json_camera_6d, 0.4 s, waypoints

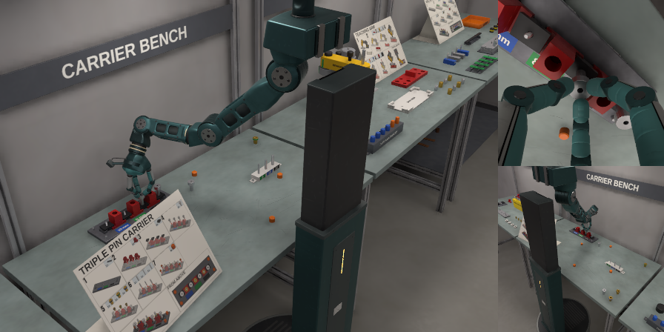R -392 92 1953, 1 86 51, 48 -46 75, 16, tips 0 -17 154, 14 8 153, -14 8 152. Base. Camera 1174, -1 -85 -52
{"arm": {"position": [-0.392, 0.092, 1.953], "rotation": [-0.877, -0.237, 0.418, 0.481, -0.456, 0.749], "gripper": 0.016, "thumb": [0.000, -0.017, 0.154], "index": [0.014, 0.008, 0.153], "middle": [-0.014, 0.008, 0.152]}, "base": [0.000, 0.000, 0.000]}

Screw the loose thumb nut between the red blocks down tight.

{"arm": {"position": [-0.392, 0.100, 1.958], "rotation": [-0.200, -0.503, 0.841, 0.980, -0.115, 0.164], "gripper": 0.014, "thumb": [0.000, -0.017, 0.153], "index": [0.013, 0.008, 0.153], "middle": [-0.013, 0.008, 0.153]}, "base": [0.000, 0.000, 0.000]}
